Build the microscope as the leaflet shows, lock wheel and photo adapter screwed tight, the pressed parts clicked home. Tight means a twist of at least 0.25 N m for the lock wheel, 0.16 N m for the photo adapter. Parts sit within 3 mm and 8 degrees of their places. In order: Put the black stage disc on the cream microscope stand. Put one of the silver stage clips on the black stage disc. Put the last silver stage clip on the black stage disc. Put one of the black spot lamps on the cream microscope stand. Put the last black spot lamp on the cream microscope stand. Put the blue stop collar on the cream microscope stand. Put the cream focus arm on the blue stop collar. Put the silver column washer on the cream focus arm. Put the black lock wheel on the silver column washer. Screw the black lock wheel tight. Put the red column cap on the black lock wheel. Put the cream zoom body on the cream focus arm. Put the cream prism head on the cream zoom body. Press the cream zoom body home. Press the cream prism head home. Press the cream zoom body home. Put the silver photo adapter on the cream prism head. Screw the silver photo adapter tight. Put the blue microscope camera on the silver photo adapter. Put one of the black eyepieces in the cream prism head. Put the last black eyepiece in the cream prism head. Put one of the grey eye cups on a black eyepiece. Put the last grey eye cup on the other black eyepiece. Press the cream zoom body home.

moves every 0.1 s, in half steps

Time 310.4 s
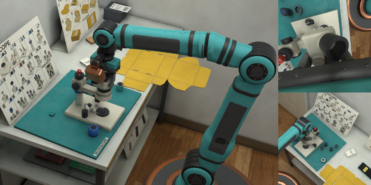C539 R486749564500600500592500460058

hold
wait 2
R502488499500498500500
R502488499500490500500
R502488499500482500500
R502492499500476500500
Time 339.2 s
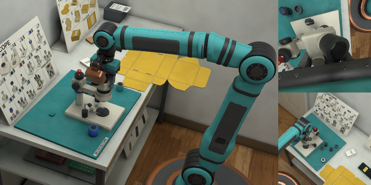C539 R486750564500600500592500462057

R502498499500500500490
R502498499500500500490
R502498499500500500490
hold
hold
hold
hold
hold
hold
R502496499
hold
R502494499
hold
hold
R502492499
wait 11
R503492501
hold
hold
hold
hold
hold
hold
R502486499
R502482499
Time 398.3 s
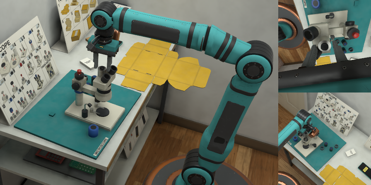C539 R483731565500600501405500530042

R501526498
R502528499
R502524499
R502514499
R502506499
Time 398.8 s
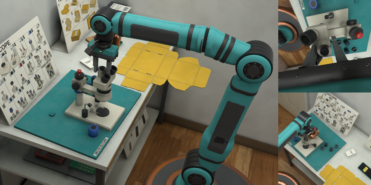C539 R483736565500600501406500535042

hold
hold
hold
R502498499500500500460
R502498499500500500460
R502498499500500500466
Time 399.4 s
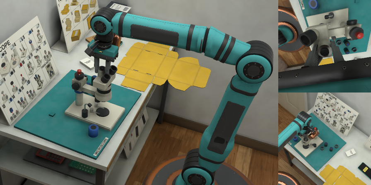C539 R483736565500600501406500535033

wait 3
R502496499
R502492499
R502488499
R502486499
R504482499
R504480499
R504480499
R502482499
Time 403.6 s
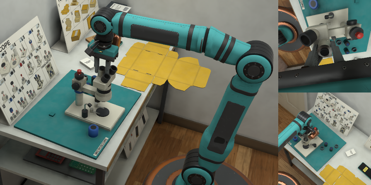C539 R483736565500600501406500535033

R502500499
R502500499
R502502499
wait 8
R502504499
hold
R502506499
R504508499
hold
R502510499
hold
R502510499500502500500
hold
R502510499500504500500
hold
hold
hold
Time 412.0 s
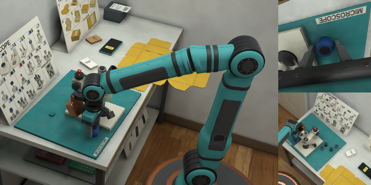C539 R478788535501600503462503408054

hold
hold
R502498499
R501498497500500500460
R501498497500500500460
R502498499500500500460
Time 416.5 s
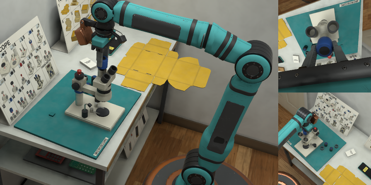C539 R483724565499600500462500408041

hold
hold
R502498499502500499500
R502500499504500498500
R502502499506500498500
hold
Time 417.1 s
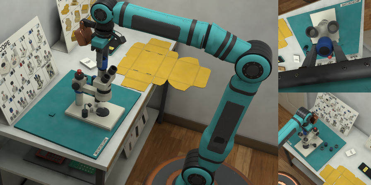C539 R483724565500600502462502408041

R502500499504500498500
hold
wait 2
R504498498
hold
R504500500
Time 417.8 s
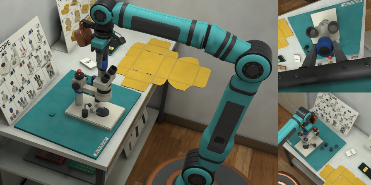C539 R483724565501600503462503408041

hold
R502502499
hold
R502500499
R502500499
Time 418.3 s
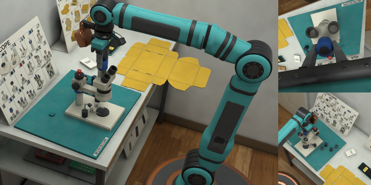C539 R483725565501600503462503408041

hold
R502500499
R502500499
R502500499
R502500499
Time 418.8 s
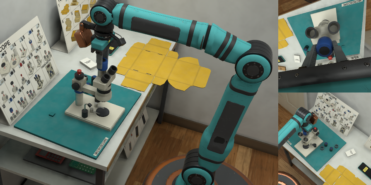C539 R483726565501600503462503408041

R502500499
R502500499
R502500499
R502502499
hold
R502504499
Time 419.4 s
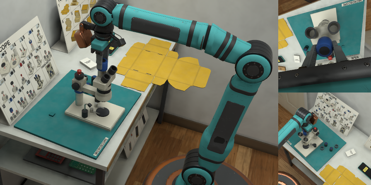C539 R483726565501600503462503408041

hold
hold
R504504498
hold
R503506501
hold
hold
hold
hold
hold
hold
hold
R502504499
R502502499
R502500499
R502498499
R504496498
R504494498
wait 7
R502498499500500500500
hold
hold
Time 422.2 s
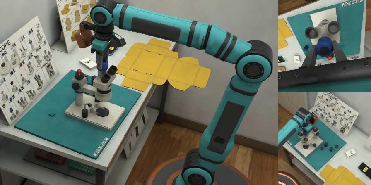C539 R483726565500600503462503408041

hold
R502498499500500500514
R502498499500500500512
hold
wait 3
R502484499
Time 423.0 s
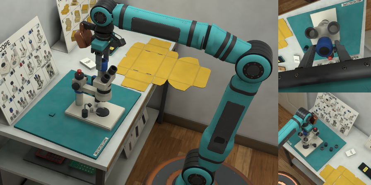C539 R483726565501600503462503408053

R503468501
R503448501
R499438509
R489448535
R478466568
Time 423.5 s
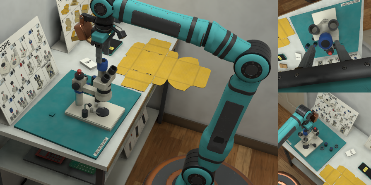C539 R482717567500600503462503408053

R468484594498498501500
R464496606498498501489
R463502609498500501500
R462508608498500501500
R461522606
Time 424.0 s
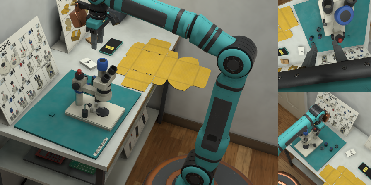C539 R475716587500600501462501407042

R463542600
R467566583
R474584563500500500500
R482600540
R489608520
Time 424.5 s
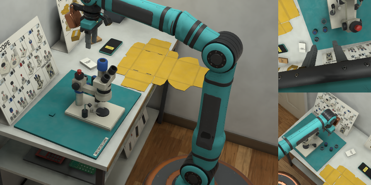C539 R468730603500600500462500407042

R493614509501500502500
R495614504
R496616502
R496616500
R498618494
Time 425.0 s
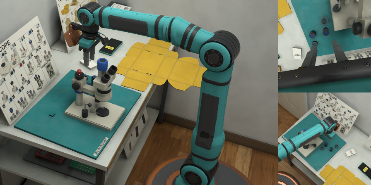C539 R466754605500600500462500407042

R499618492
R501612491
R501604493
R500590496
R501576497
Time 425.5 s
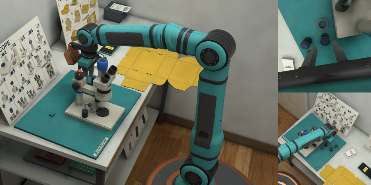C539 R466776604500600500462500407042

R501558497
R501542497
R503524497
hold
R502502499
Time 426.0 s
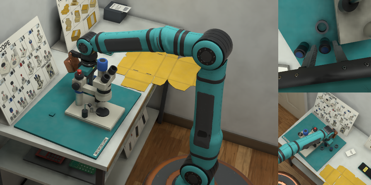C539 R466785604500600500462500407042

hold
hold
hold
R499498498500500500460
R499498498500500500460
R499498498500500500460
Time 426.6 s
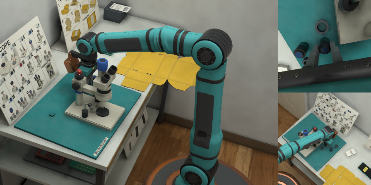C539 R466785604500600500462500407029

hold
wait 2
R500484500
R499470498
R502450499
R502434499
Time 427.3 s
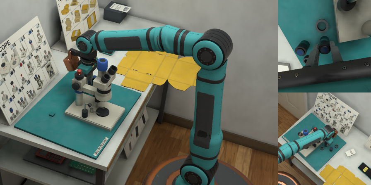C539 R466782604500600500462500407029

R503414501
R504398500
R507388501
R507384501
R508384503
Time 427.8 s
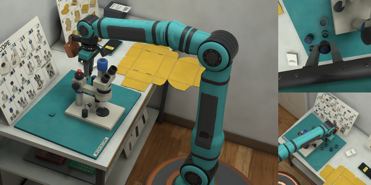C539 R466763604499600500462500407029

R510384503
R516384498501500502500
R527388491502500506500
R542400481505500511500
R558412472506500515500
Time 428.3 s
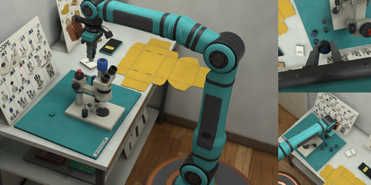C539 R470740604497600501462500407029

R571426462508500519500
R579436457509500522500
R584444452510500524500
R585446450510500524500
R581448445510500524500
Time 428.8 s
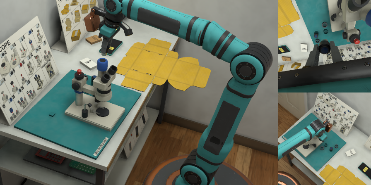C539 R485727596482598507462500407029

R576450438509502522500
R564454424508502520500
R548460413508500518500
R527470400507500517500
R512478393505500513500
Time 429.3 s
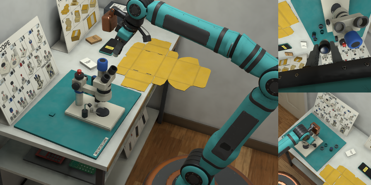C539 R497719580468594514462500408029

R499488390505500511500
R490492389
R487494393501498508500
R483500403500498506500
R481514428500500506500
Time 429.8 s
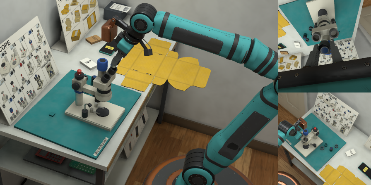C539 R495717558463591516462501408029

R477530455
R479538481499500503500
R485536495
R492522501
hold
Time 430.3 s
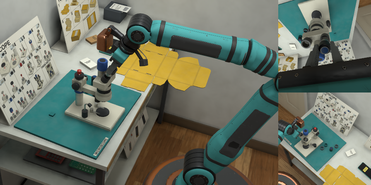C539 R491724553461591516462500408029

R500502500
hold
hold
R502500499
R501502497
R501504497501500502500
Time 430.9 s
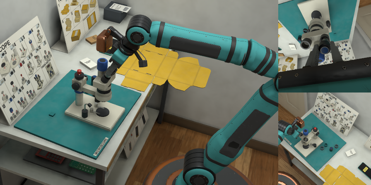C539 R491725553461591516462500408029

R501504497
hold
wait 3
R500498500
R500500500
hold
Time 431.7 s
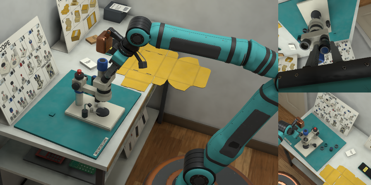C539 R491725553460590516462500408029

R501502502
R501502502
R501504502
R500504500
R500504500
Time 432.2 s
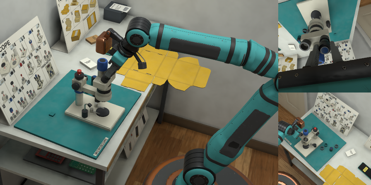C539 R490727553460590516462500408029

R498506501
R498506501
R498506501
R498506501
R498506501
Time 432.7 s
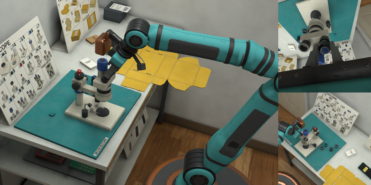C539 R490728554460590516462500408029

R498506501
R498506501
R500506500
R500504500
hold
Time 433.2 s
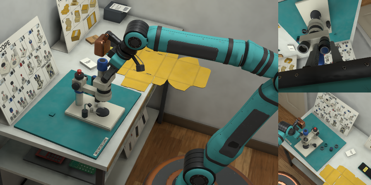C539 R489730554460590517462500408029

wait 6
R503500501
hold
hold
R502500499
hold
R500502500
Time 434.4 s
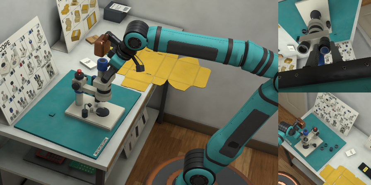C539 R489730554460590517462500408029

hold
hold
R502500499
hold
R500502500
hold
R500504500
hold
hold
hold
hold
hold
hold
hold
hold
hold
R499506503
hold
hold
R499508503
hold
R496510502
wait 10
R499508503
R499506503
R499504503
R501502502
hold
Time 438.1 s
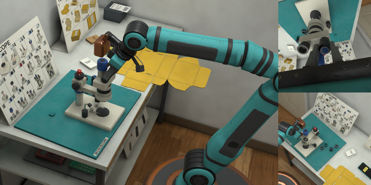C539 R489730554460590516462500408029

R502500499
R502498499
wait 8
R504496500
hold
hold
R504496498
hold
hold
hold
hold
hold
hold
R504494498
R506490498
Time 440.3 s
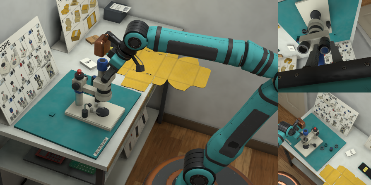C539 R489730554460590516462500408029

R506488498
R506488498
R506488500
R504488500
R502494499
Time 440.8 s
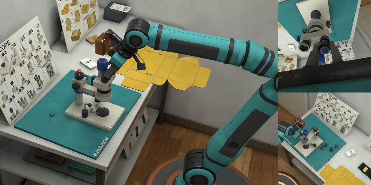C539 R490728554460590516462500408029

R500500500
R500504500
R498504501
R498506501
R498506501
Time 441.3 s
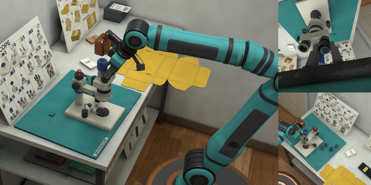C539 R489729554461590516462500408029

hold
hold
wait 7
R502500499
hold
hold
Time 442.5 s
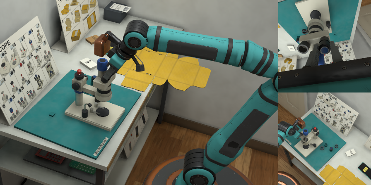C539 R489730554460590516462500408029

hold
R501498502
R501500502
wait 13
R502498499
hold
hold
hold
hold
R502498499
hold
hold
hold
hold
hold
hold
R500498500
hold
R502500499
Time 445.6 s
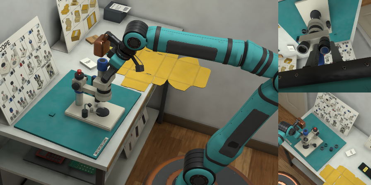C539 R489730554461590516462500408029

R502500499
hold
R500500500
hold
R500502500
hold
hold
R500504500
hold
hold
R498504501
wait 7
R500502500
R500500500
R502498499500500500514
R502498499500500500511
